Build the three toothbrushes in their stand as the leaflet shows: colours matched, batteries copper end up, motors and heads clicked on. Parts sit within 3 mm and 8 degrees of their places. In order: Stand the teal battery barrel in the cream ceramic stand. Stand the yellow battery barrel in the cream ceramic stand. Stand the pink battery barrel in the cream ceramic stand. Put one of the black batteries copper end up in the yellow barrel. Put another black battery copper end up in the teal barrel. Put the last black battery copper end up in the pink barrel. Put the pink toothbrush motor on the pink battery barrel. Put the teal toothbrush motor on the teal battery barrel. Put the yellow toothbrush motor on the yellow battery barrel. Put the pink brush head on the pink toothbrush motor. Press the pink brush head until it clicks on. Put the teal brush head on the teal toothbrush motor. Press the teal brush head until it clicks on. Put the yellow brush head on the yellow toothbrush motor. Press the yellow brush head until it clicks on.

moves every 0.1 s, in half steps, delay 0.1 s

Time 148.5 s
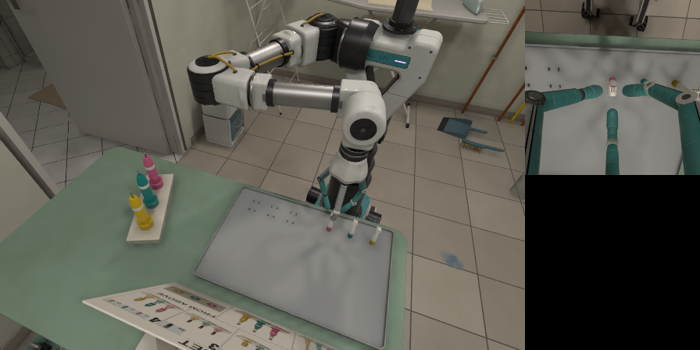C546 R549652365500600500566500425030t500479700i519511699m482510699e471585413

hold
R503526500
R501552502
R501576502
R501580502t500503500i498499500m502499500
R503570500t500503499m503499499
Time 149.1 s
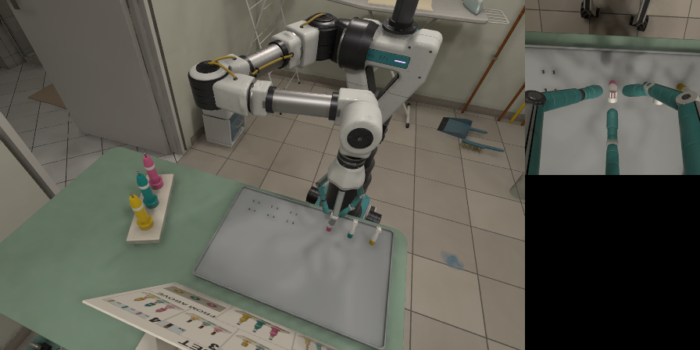C546 R549660365500600500566500425030t500479700i519511699m482510699e471591413

R503552500t500507498i493496498m508496498
R503532500t500501500i501500500m499500500
Rt500503499i497498499m503498499
Rt500498501i501501501m498501501
Rt500501501i500500501m500500501
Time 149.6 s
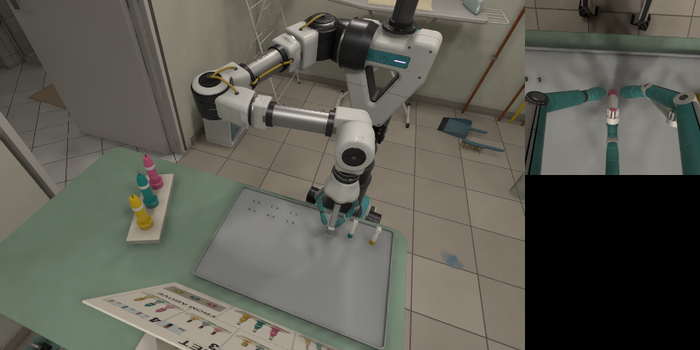C546 R549669365500600500566500425019t500485698i515508698m486508698e472596414

Rt500502501i498499501m502499501
Rt500505500
Rt500505500i496498500m504498500
Rt500505500i496498500m504498500
Rt500505500i496498500
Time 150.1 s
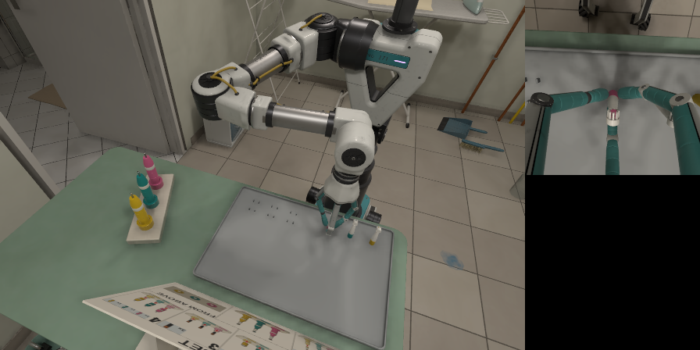C546 R549669365500600500566500425013t500489700i512507699m489506699e472596414

Rt500501500i499499500m501500500
Rt500505498i494496498m506496498
Rt500506497i492495497m508495497
Rt500508497i491495496m509495496
Rt500507498m508496497
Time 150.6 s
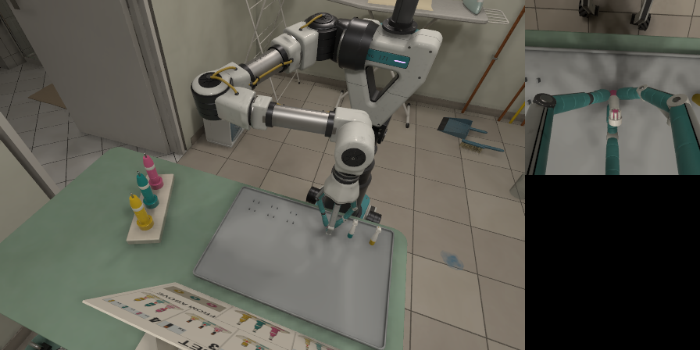C546 R549669365500600500566500425009t500491699i511506700m491505699e472596414

hold
hold
R501468502499494498500
R497438502498488497500
R485406507495476494500
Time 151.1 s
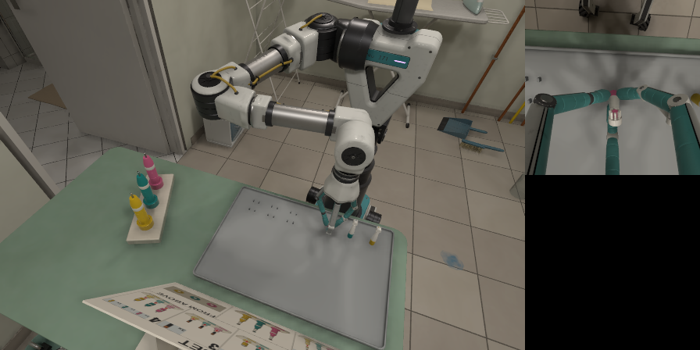C546 R549666365501600499568499427009t500491699i511506699m491506699e471594414

R470392513492464493500e460438549
R444390519489456493500
R423398527488452494500
R403416532488450494500
R391430536488450497500
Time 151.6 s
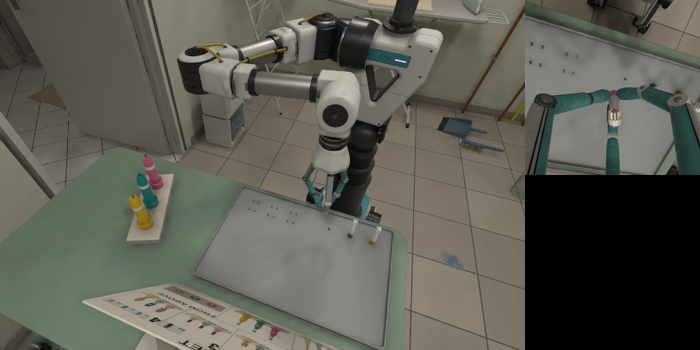C546 R537646368507600493586491449009t500491699i511506699m491506699e461583429

R384442540487450500500
R380450541485452504500
R378456542487452505500
R377460540487452510500
R375464542489450511500
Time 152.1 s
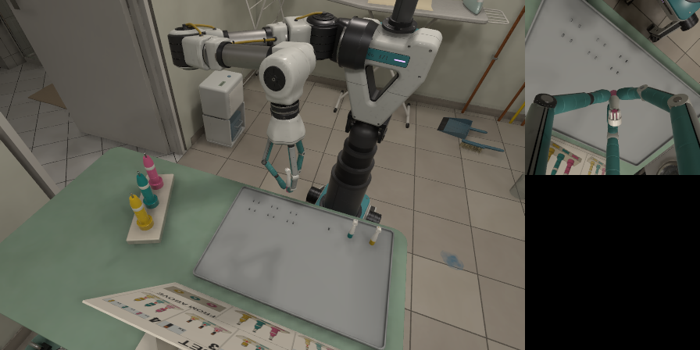C546 R513636376509599486598488482009t500491699i511506699m491506699e451581457

R374468540490450513500e489488623
R372470541493450513500e494490616
R374470540494452515500
R374472540497452515500
R374472540498452517500
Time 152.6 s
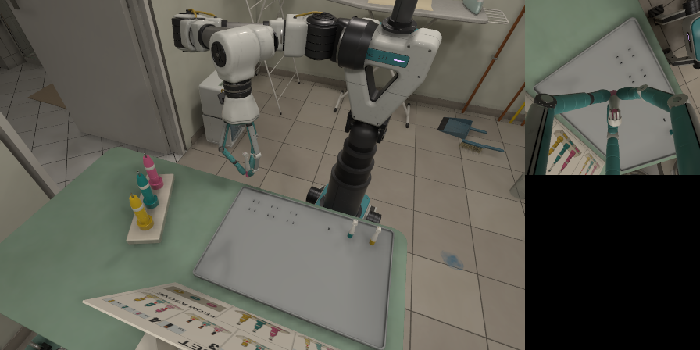C546 R486630383506598483599497516009t500491699i511506699m491506699e450579479

R372474541501450517500
R372476541502450516500
R374478540505450516500
R373478538508450514500
R373480538510450513500
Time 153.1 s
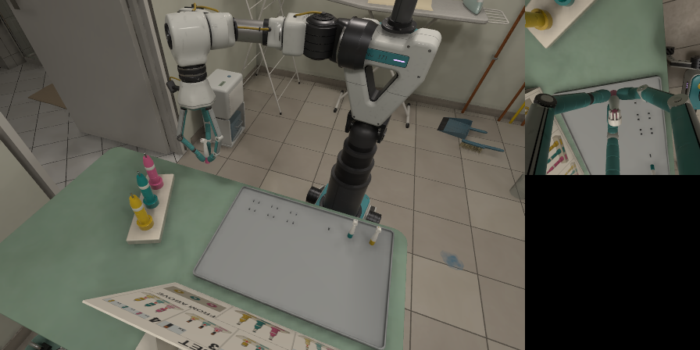C546 R460625391502599486587506549009t500491699i511506699m491506699e451579489

R373480538511450511500e503492513
R373482538512452509500
R373484538512452509500
R374492537512450506500
R379500536514452505500
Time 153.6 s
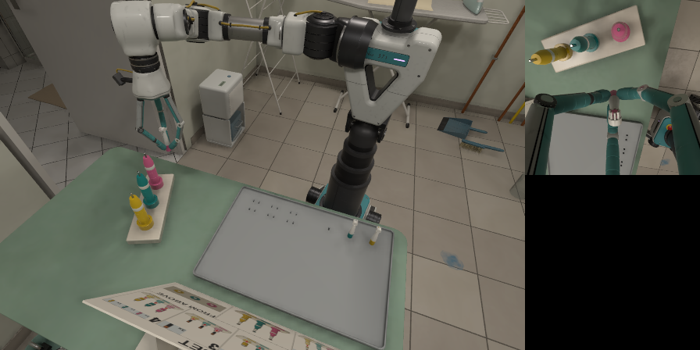C546 R433623399500600494565505576009t500491699i511506699m491506699e451578489

R399518530512458503500
R429532523510468503500
R460530514507480502500
hold
R495504504501496502500
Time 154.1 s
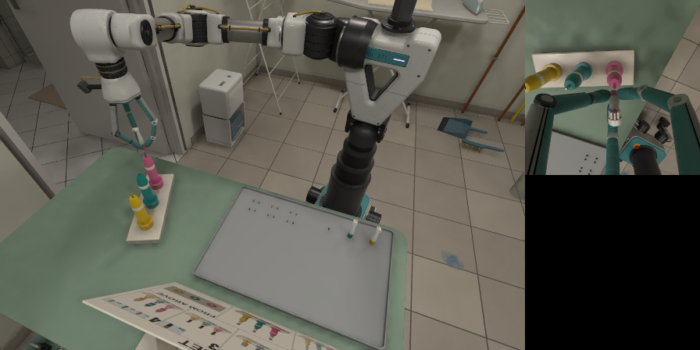C546 R418628404500600500548500588009t500491699i511506699m491506699e450580486

hold
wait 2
R504504499500502500500
R504512499500506500500
R504516499
R503514500
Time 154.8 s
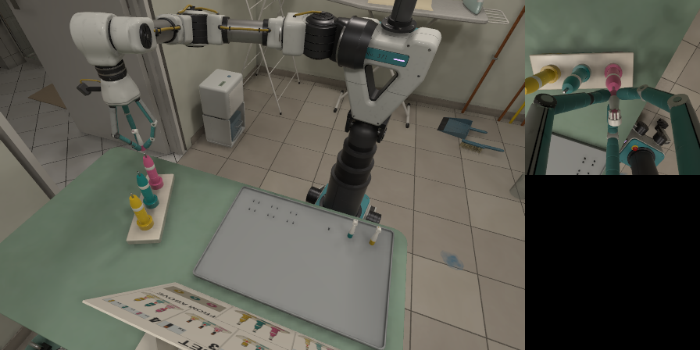C546 R418629403500600500548500587009t500491699i511506699m491506699e450580486

R503512500
R503510500
R503512500
R503514500
R503514500
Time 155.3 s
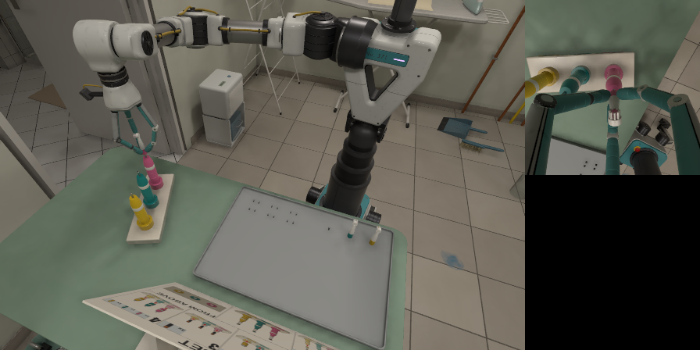C546 R418632403500600500549500587009t500491699i511506699m491506699e450581487

R503514500
R503512500
R503510500
hold
hold
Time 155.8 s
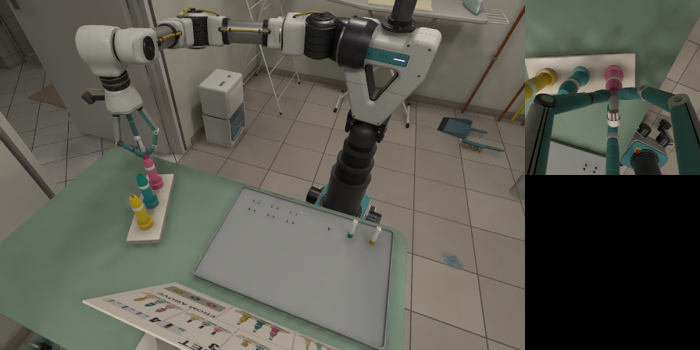C546 R418634403500600500549500587009t500491699i511506699m491506699e450582487

Rt500503499i495498499m504498499
Rt500499500i500500501m500500501
Ri501500500m499500500
Rt500498500i501500499m499501499
Rt500498500i502501499m498501499
Rt500497500i502501500m498502500
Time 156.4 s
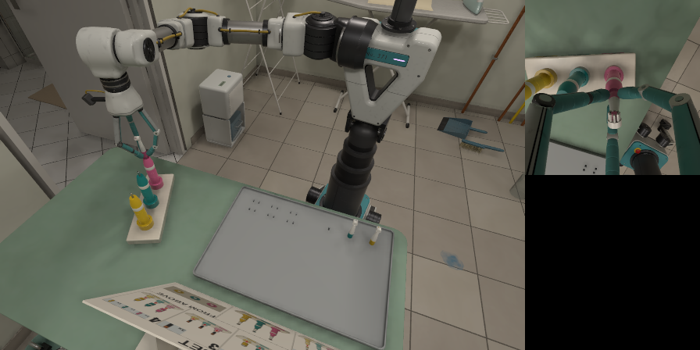C546 R418635403500600500549500587013t500489699i513507699m489507699e450582487

Rt500494500i504502500m496502500
Ri502501500
hold
Rt500499500
R504504502t500494500i504503500m494503500
R502518503t500492500i506504500m493504500
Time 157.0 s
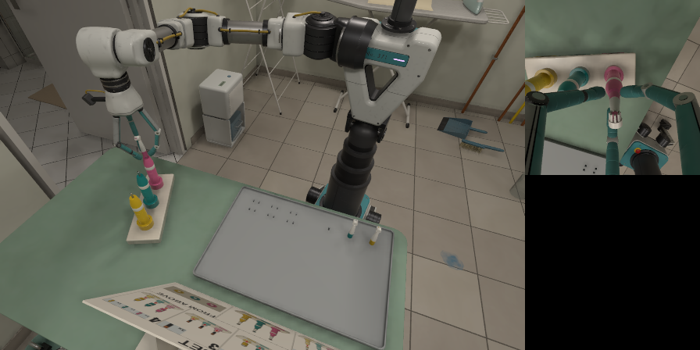C546 R418635403500600500549500587025t500481699i517510699m484509699e450582487

R502538506
R502558503
R502576503
R503590500e503514513
R501588502e502516509
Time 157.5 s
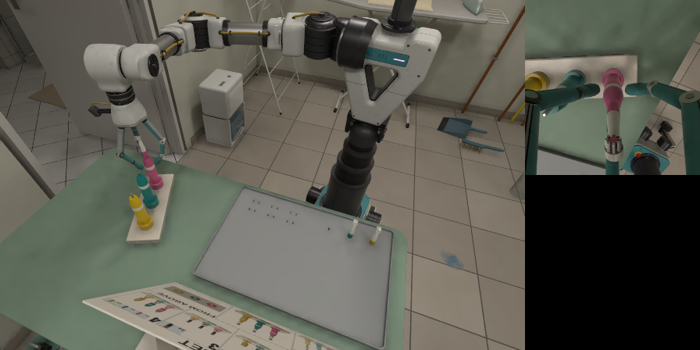C546 R418647404500600501549499587038t500475699i522513699m478512699e451585489

R503572500
R504554502
R504540502498500501500
R504530502
R503528500
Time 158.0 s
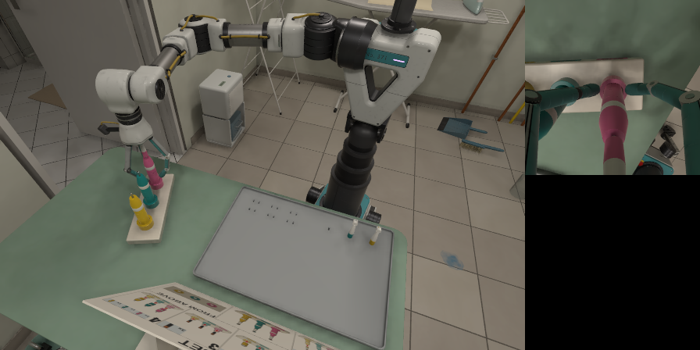C546 R418658404500600500549500587038t500475699i522513699m478512699e451587490

R503528500
hold
R502506503
R502482503
R502448503
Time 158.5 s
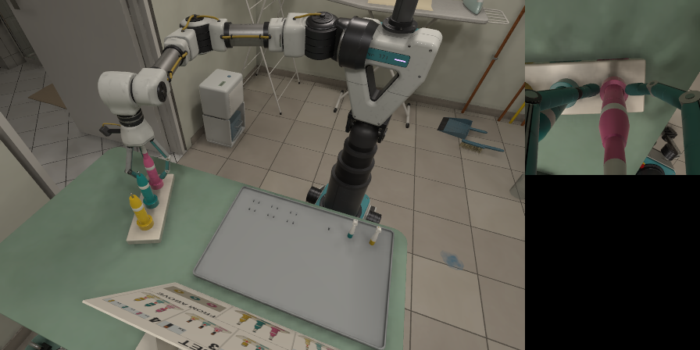C546 R418659404500600500549500587038t500475699i522513699m478512699e451587490

R503410500
R503382500t500505500i497498500m503498500
R506380501
R506400501t500505500i497498500m503498500
R504432502t500504500i497498500m503498500
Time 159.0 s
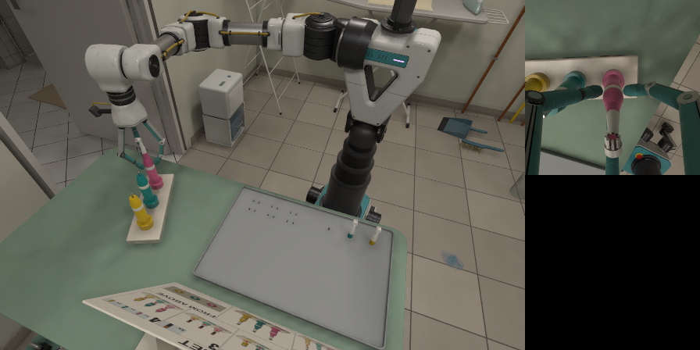C546 R418640404500600499549501587030t500480699i519511699m481511699e451583489

R504460502i497498500m503498500
Ri497498500m503498500
Rt500503499i497498499m503499499
Rt500505499i496497499m504498499
Rt500504500i497498501m503499501
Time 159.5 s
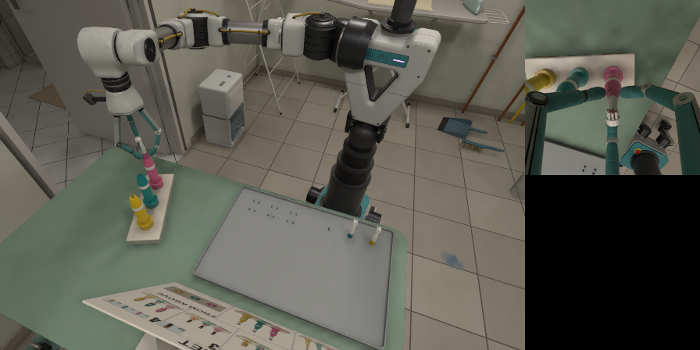C546 R418635404500600500549500587018t500485699i514508698m486508698e450582488

Rt500503501
Rt500503501i497499501m502499501
Rt500504500i495498500m504497500
Rt500505500i495497500m504497500
Rt500502499i498499499m502499499
Rt500505498i494496497m506497497
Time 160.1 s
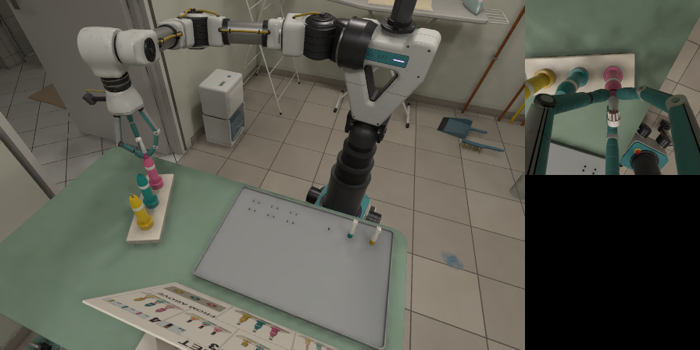C546 R418635404500600500549500587011t500490700i511506700m489506700e450582488

hold
R503494500
R503486500e499494496
R503484500e499492496
Re499494496
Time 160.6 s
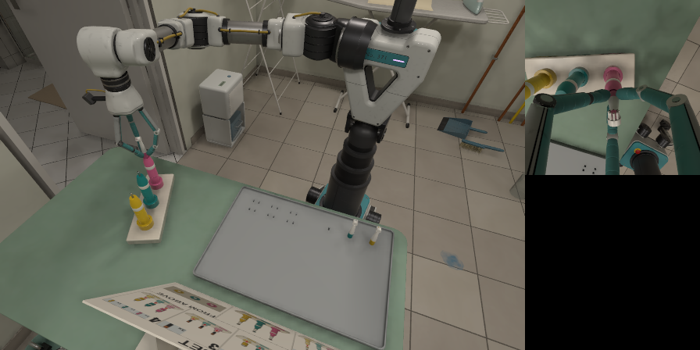C546 R418634404500600500549500587010t500490699i510506700m490506699e450581488

hold
hold
R503496500
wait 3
R504500502500502500500
R504504502500504500500
R504506502
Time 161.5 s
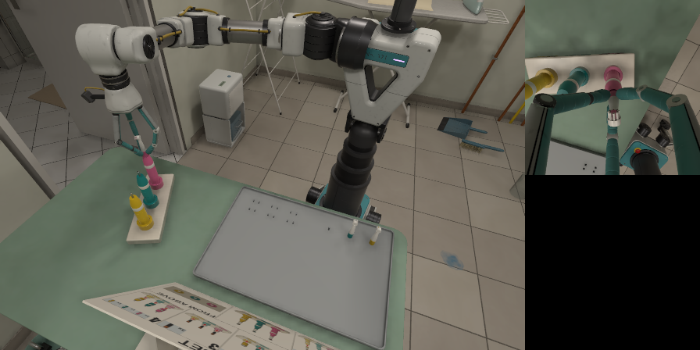C546 R418634404500600500550500587010t500490699i510506700m490506699e450581488

R503508500t500503499i495497498m504499499
R503504500500502500500t500501500i498499500m501500500
Rt500499500i501500500m499500500
R503498500t500499500i501501500m499500500
Rt500498500i502501500m498501500
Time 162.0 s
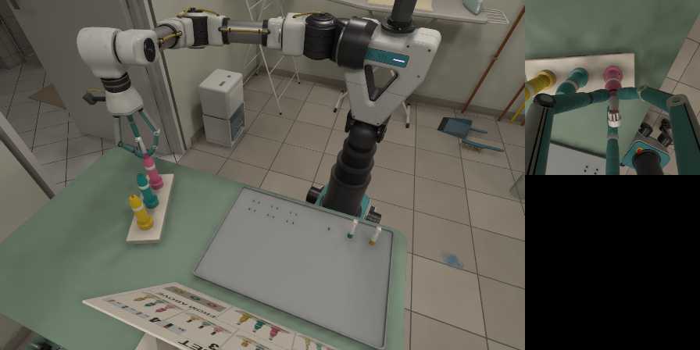C546 R418635404500600500551500586013t500489700i512507700m488507699e450581488

Rt500497500i502501500m498501500
Rt500494500i504502500m496502500
Ri502502500m498501500
hold
hold
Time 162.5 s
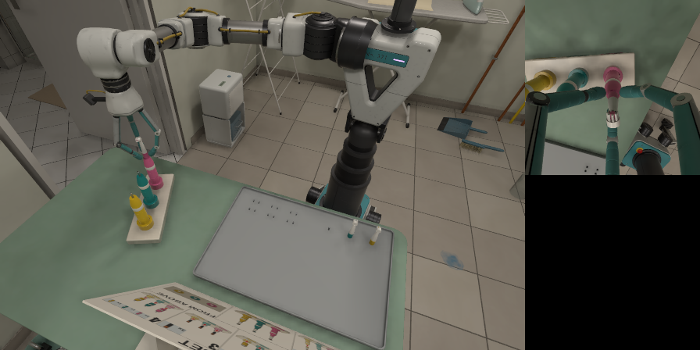C546 R418635404500600500551500586022t500483700i515509700m485509700e450581488

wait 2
R503468500t500496500i504502499m496502500
R503436500
R507400499498504501500
R519384498496508501500i501500500
R545390490488520501500
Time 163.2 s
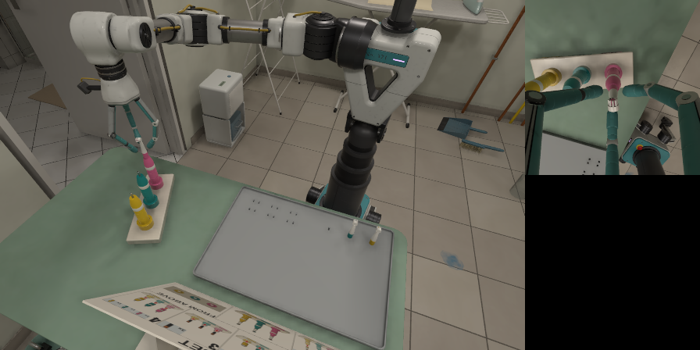C546 R418623403500600499553501585030t500479700i519511699m481511700e450579486

R576412484484530502500e504478518
R604444474482540499500e505486529
R622468468479542496500
R633488465478544492500
R635498465479544489500
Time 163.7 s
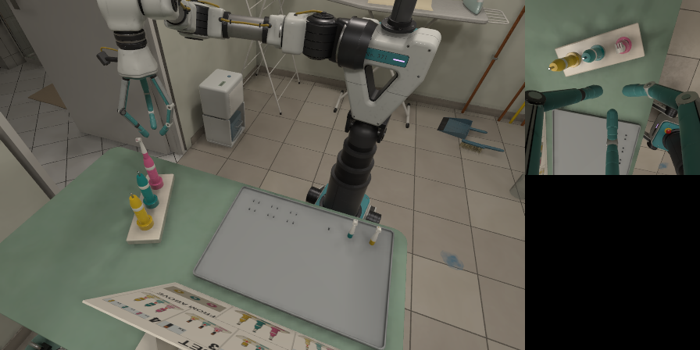C546 R437612397498599487572511568030t500479700i519511699m481511700e451576491

R637504464479544486500
R639510463482544484500
R637512461485544481500
R637514461488544479500e498500494
R637516461492544476500e496498485
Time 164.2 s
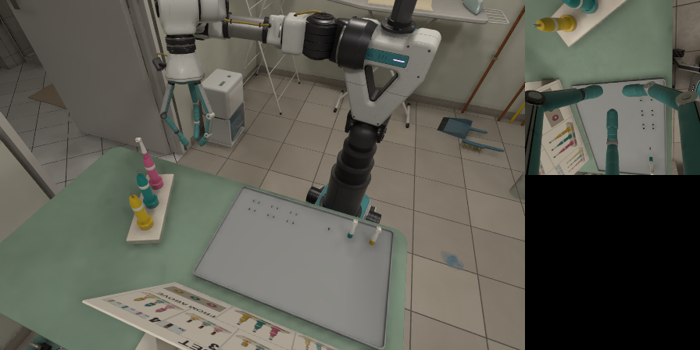C546 R465614389502597475590509542030t500479700i519511699m481511700e451577492

R637516461493544475500e496494472
R638516459498542474500
R638518459502542473500
R638522459505542474500
R636522457509542475500
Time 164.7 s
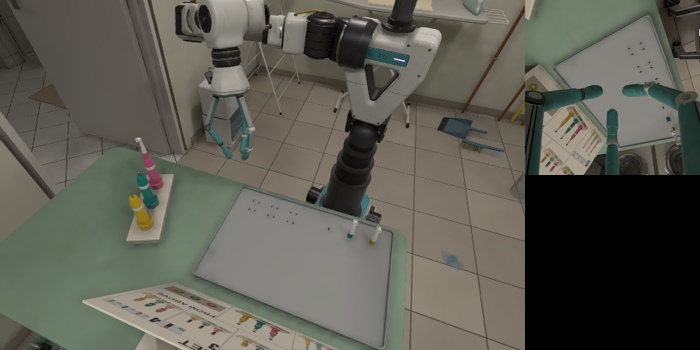C546 R492618381510595471599493513030t500479700i519511699m481511700e450576481

R636522457513542477500e498494400
R636522457516542478500
R636524457518542481500
R636526457519544485500
R636528457523544490500
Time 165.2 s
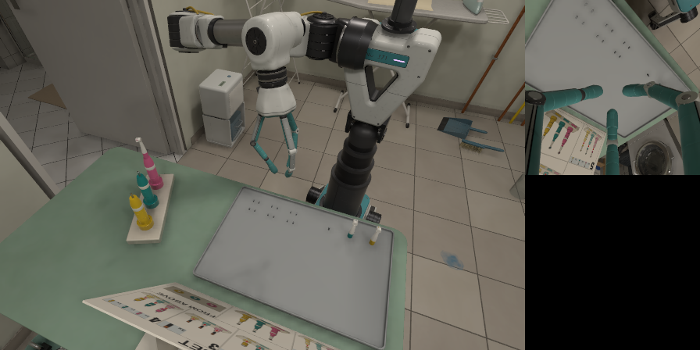C546 R520623373516596478596480482030t500479700i519511699m481511700e451574456

R635530455523544494500e542486353
R634534457523544497500e557482352
R632540458523544500500
R629548460522544506500
R624558461520544510500
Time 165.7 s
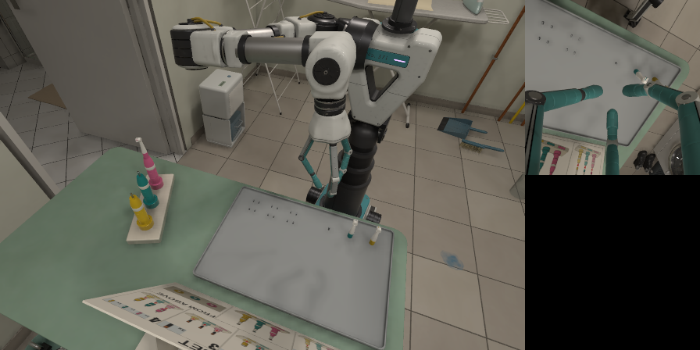C546 R546631365512599490585485450030t500479700i519511699m481511700e464571424

R611574467517544512500
R595588472515544513500
R566594481513538513500
R540588489509528511500
R520562497503518508500
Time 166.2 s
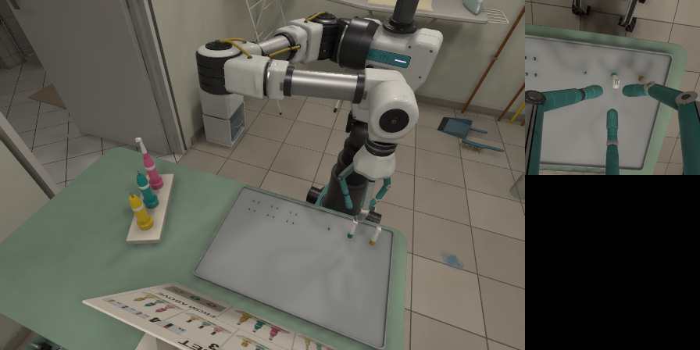C546 R562648360501600500569499428030t500479700i519511699m481511700e481575403

hold
hold
hold
hold
hold
R501526502
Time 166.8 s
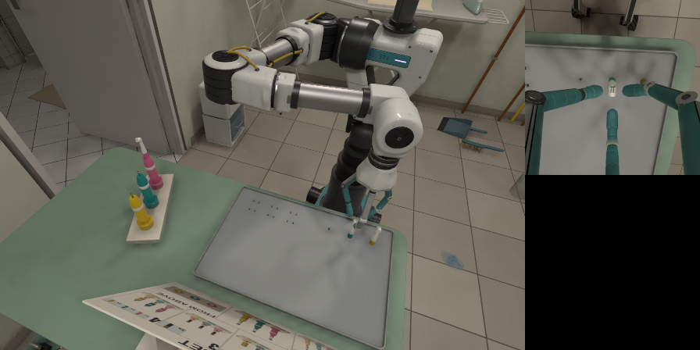C546 R563652360500600500566500425030t500479700i519511699m481511700e482577402

R501552502e498528501
R501576502e498542501
R502580499t500503500i498499500m503499500e498544501
R503570500t500503499i497499499m504498499
R503552500t500507498i492496498m508495497
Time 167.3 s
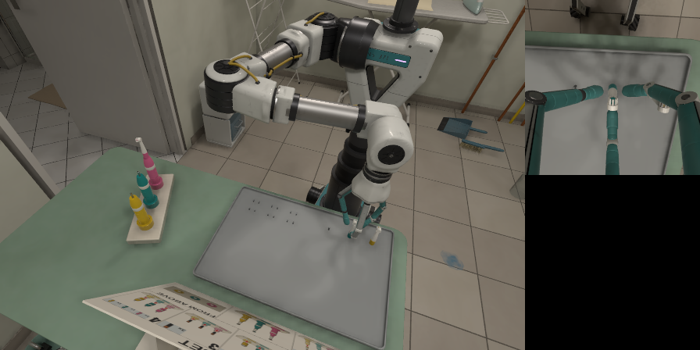C546 R563665360500600500566500425026t500481699i517510699m484510699e482584402

R501532502t500501500i501500500m500499500
Rt500503500i497498500m503498500
Rt500498501i502501501m497502501
Rt500501501i500500501m501500501
Rt500503501i498499501m503499501
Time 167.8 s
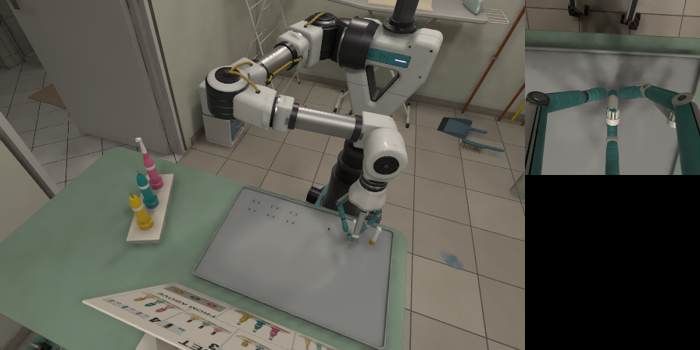C546 R563669360500600500566500425021t500484699i515509699m486508699e482587402

Rt500505500m503498500
Rt500506500i496498500m504498500
Rt500506500i496497500m504498500
Rt500501500i496497500m504498500
Rt500503499i497498499m503498499
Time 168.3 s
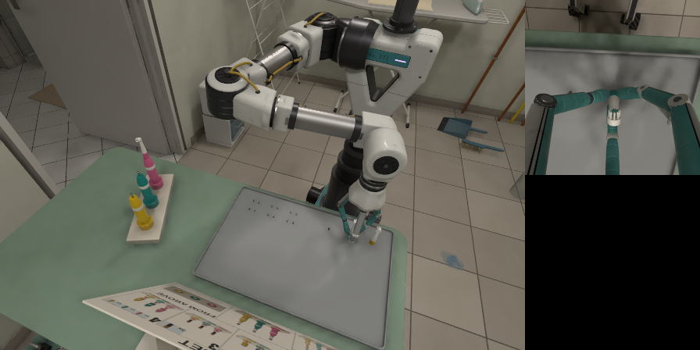C546 R563669360500600500566500425011t500490700i511507700m490506700e482587402

Rt500507497i492495496m508495496
Rt500508497i492496496
Rm507496497
hold
Rt500506498
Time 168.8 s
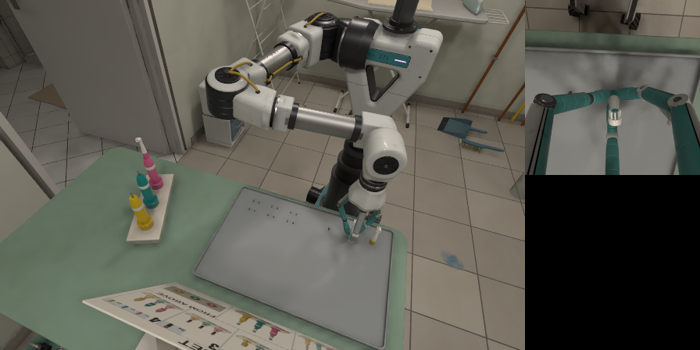C546 R563669360500600500566500425009t500491699i511506699m491505699e482587402

Ri492495497
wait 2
R503470500499494498500
R498440501498488497500
R485408504494478492500
R466392509491466489500
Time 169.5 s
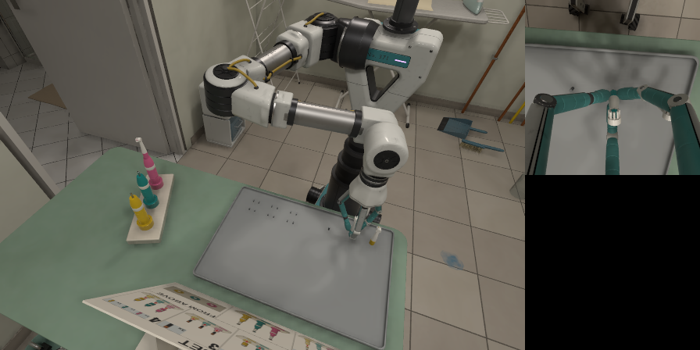C546 R562662360502600499570498429009t500491699i511506699m491505699e480583403

R441392513489460489500
R421402519487456490500
R402418523485454491500
R388432526482454494500e417482628
R381444527482454496500e422488637
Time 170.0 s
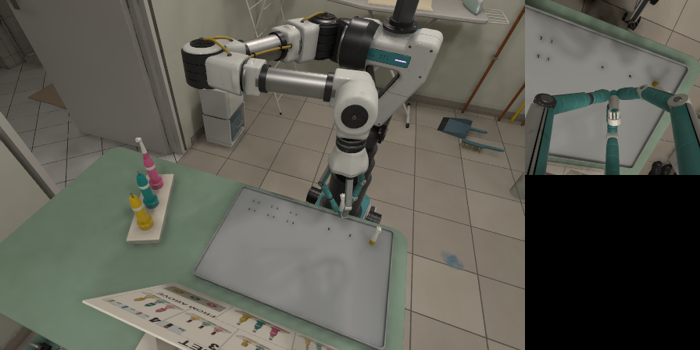C546 R547643363511599491587486453009t500491699i511506699m491505699e464576423

R377452528482456499500
R374456527482456504500
R373462526482456506500
R371466527483454511500
R373468528484454512500
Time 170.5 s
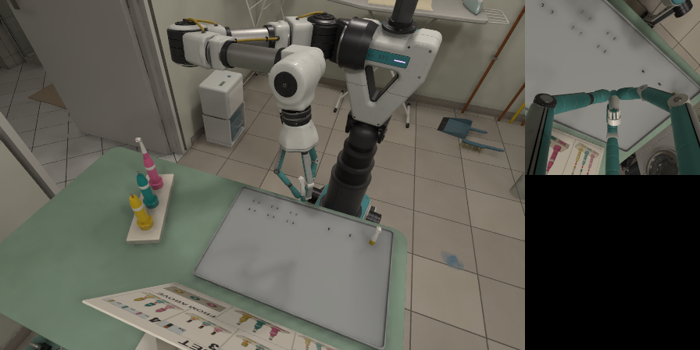C546 R521635367514597482597483484009t500491699i511506699m491505699e453576450

R371470527484454515500e479500620
R371472527486454518500
R368472526489456519500
R368474526493456521500
R370476525496456521500
